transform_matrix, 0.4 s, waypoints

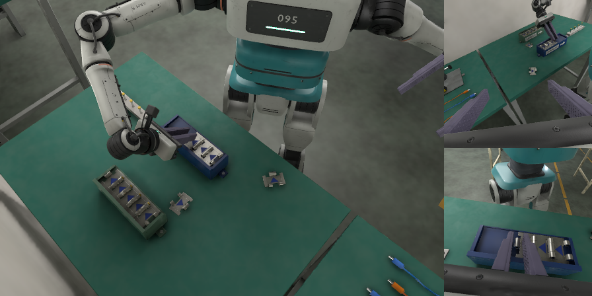R 340 -227 926, -64 38 -66, 51 86 0, 20. L 298 343 1152, 45 -65 -61, -84 -53 -6, 128. Base. Camera 873 0 1790, -50 -12 -86, -22 98 -1
right matrix: -0.568 0.512 -0.644 0.340 0.342 0.859 0.382 -0.227 0.749 -0.003 -0.663 0.926; gripper: 0.020
left matrix: 0.286 -0.844 0.455 0.298 -0.542 -0.534 -0.649 0.343 0.790 -0.060 -0.610 1.152; gripper: 0.128
base: 0.000 0.000 0.000

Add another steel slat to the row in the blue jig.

right matrix: -0.469 0.717 -0.516 0.356 0.478 0.697 0.535 -0.225 0.743 0.004 -0.669 0.949; gripper: 0.056
left matrix: 0.286 -0.844 0.455 0.298 -0.542 -0.534 -0.649 0.343 0.790 -0.061 -0.609 1.153
base: -0.001 0.000 0.000
